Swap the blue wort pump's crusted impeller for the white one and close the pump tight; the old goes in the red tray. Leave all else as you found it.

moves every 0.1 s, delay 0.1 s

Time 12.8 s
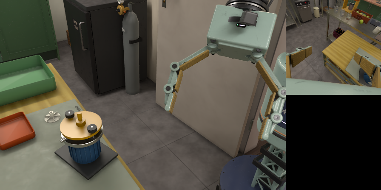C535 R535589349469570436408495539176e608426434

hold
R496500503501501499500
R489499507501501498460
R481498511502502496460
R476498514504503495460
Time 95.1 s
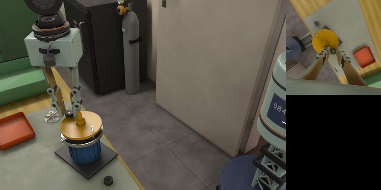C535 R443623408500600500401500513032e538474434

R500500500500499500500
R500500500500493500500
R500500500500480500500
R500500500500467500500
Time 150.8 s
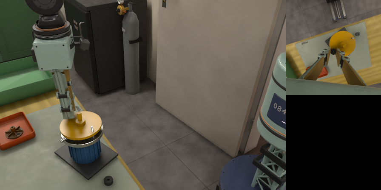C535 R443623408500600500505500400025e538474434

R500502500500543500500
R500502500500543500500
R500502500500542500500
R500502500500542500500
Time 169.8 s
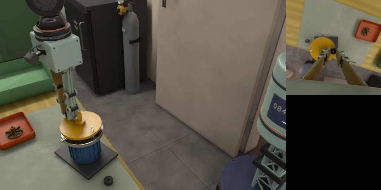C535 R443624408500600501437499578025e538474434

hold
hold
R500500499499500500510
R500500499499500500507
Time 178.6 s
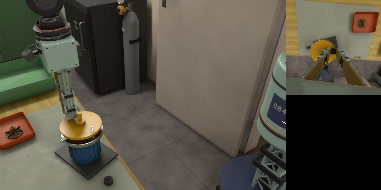C535 R443624408500600501452499588025e538474434

hold
R500497500
R500488500500499500500
R501478499500494500500
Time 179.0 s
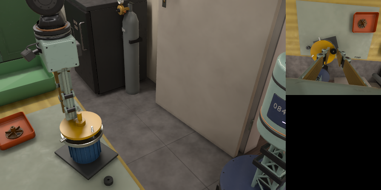C535 R443623408500600500452500588031e538473434

R503469496500483500500
R508468491500473499508
R515474483500465499500
R520483477500461499500
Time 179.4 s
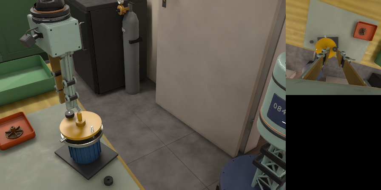C535 R445611405500600500429500571031e543468434

R522494474501459500500
R522501474501457500500
R523507475500457499500
R520511477500458499500
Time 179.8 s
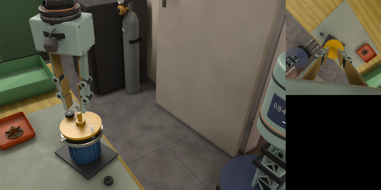C535 R454609395499600501402499518039e549463429

R519514479500458499500
R518516479500458499500
R516517481499458499500
R516519482499458499500
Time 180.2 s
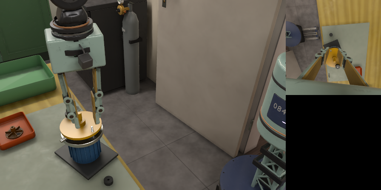C535 R462615386499600501409500459039e552463423

R515521484499458499500
R514523484500459499500
R513525485500459500500
R512526486499459500500
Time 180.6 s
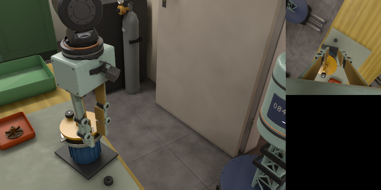C535 R468624379500600501449501414039e552465418

R511527487499459500500
R510531489499460500500
R509535490500461500500
R506535493500463500500
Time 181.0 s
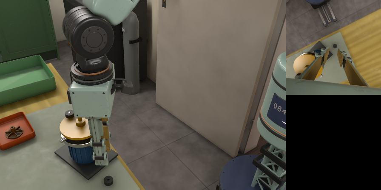C535 R473636374500600500505500400039e550469413

R505534495500468500500
R503530497499476500500
R501522499499487500500
R500513500
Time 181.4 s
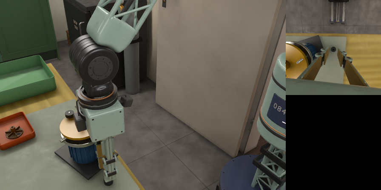C535 R474649372500600500545500411039e545477408

R500506500
R500502500
R500501500
hold
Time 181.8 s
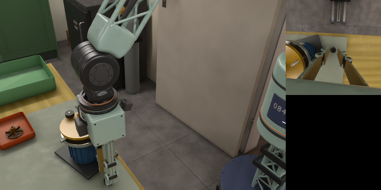C535 R474652372500600500546500411039e544479408

hold
R500507500
R499514500
R499517500
R500513500
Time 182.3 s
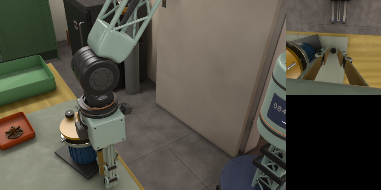C535 R474656372500600500546500411039e542481407

R500506499
hold
R500500500
R500500500500500500476
hold
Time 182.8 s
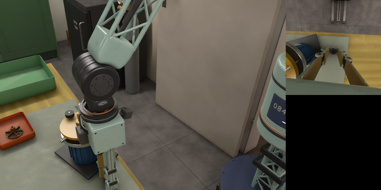C535 R474658372500600500546500411039e541483407

R500500500
hold
hold
hold
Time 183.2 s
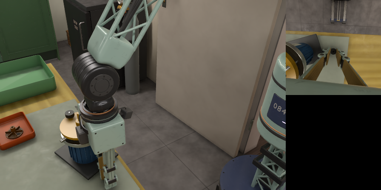C535 R474658372500600500546500411025e541483407

hold
hold
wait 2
R500491500500497500500
R500481500500492500500
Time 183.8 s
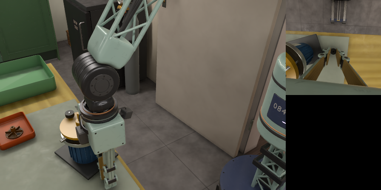C535 R474658372500600500546500411025e541483407

R500474501500482500500
R499473501500472500500
R499475502500466499500
R498474503500464500500
